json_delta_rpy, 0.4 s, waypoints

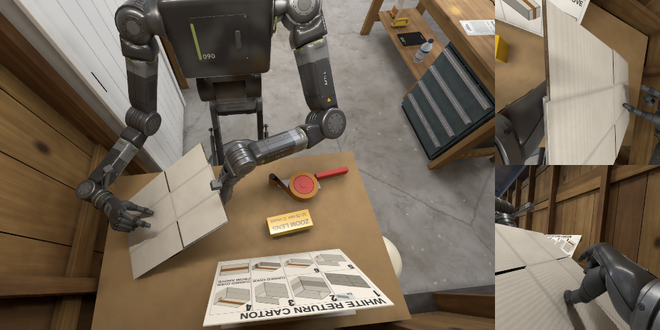R 468 -283 135, 20 84 -50, 66 26 71, 48, tips 16 4 124, 15 91 125, 6 44 74, -10 40 66, -22 39 59. L 408 -111 141, -20 -84 -50, -66 -26 71, 49, tips 16 -3 124, 15 -91 125, 6 -44 74, -10 -40 66, -22 -39 60. Base. Camera 677 61 874, -46 -2 -89, 5 100 -4

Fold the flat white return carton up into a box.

{"right": {"position": {"x": 1.8, "y": -4.1, "z": 6.0}, "rotation": {"roll": -1.9, "pitch": 1.1, "yaw": -0.5}, "grip": 0.58, "thumb": {"thumb_x": -0.2, "thumb_y": -7.9, "thumb_z": -1.0}, "index": {"index_x": 0.4, "index_y": -0.4, "index_z": 0.0}, "middle": {"middle_x": 0.0, "middle_y": 0.0, "middle_z": -0.1}, "ring": {"ring_x": 0.0, "ring_y": -0.1, "ring_z": 0.0}, "little": {"little_x": 0.3, "little_y": 0.0, "little_z": -0.9}}, "left": {"position": {"x": 0.5, "y": -1.2, "z": 0.0}, "rotation": {"roll": 0.6, "pitch": 0.0, "yaw": -0.2}, "grip": 0.52, "thumb": {"thumb_x": 1.2, "thumb_y": 0.1, "thumb_z": -0.1}, "index": {"index_x": -0.1, "index_y": 0.6, "index_z": -0.5}, "middle": {"middle_x": 0.0, "middle_y": 0.0, "middle_z": 0.1}, "ring": {"ring_x": -0.1, "ring_y": -0.8, "ring_z": -0.6}, "little": {"little_x": 0.3, "little_y": -0.3, "little_z": -0.9}}, "base": {"forward": 0.4, "left": 0.0, "turn_left": 0.0}}
